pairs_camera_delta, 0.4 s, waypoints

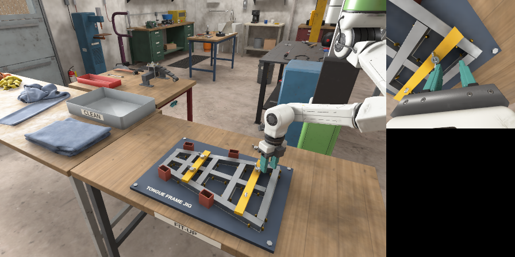R 298 152 886, 1 86 50, 90 -23 37, 41. Base. Camera 658, -1 -87 -50

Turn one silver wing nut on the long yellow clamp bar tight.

position x=-35 y=-8 z=+15 rotation rx=-0.5 ry=-2.8 rz=-1.4 grip=+1 | base forward=+0 left=+0 turn_left=+0.0
